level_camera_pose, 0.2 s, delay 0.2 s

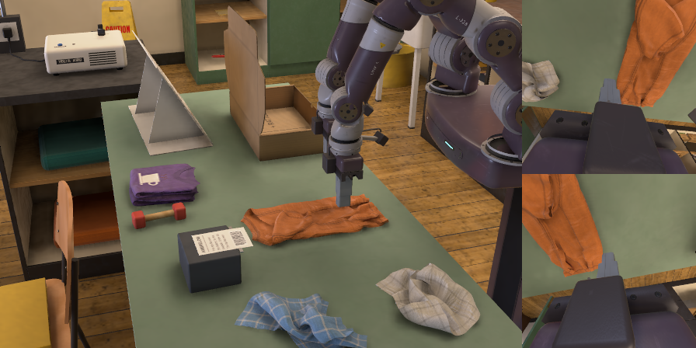R 167 709 1426, 2 100 1, -20 0 98, 0. L 174 701 1208, 2 100 0, -22 1 98, 0. Base. Camera 815, 0 47 89, 100 1 0
R542677606502600501480500598000 L544675552502600500478501598000 B500500500

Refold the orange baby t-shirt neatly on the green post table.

R542677606502600501480499598000 L543676552 B496494515
